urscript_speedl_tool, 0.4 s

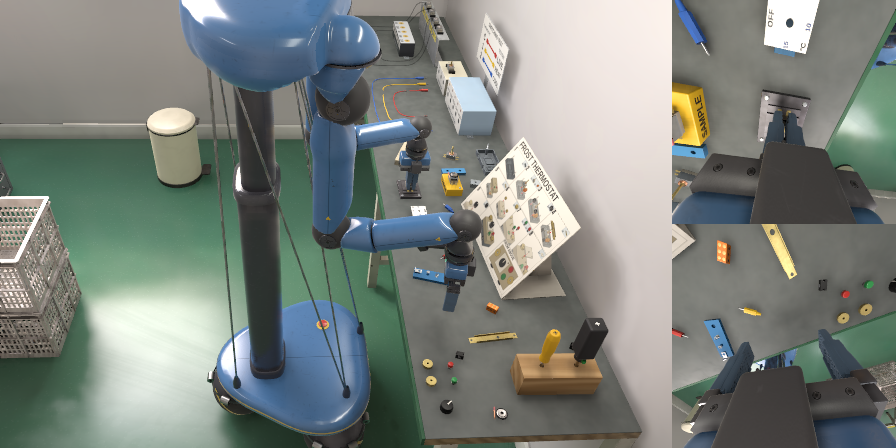R 331 1107 1007, 0 100 0, -17 0 -99, 94. L 299 1207 1576, -1 100 0, -100 -1 -6, 7. Base. Camera 1246, 3 66 75, 100 -4 0

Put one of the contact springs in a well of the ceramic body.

speedl(in_tool([0.000, 0.000, 0.000, 0.00, 0.00, 0.00]), a=5) # right
rq_move(0) # right
speedl(in_tool([0.000, -0.001, 0.000, 0.00, 0.00, 0.00]), a=5) # left
rq_move(189) # left
set_base([0.000, 0.000, 0.000])
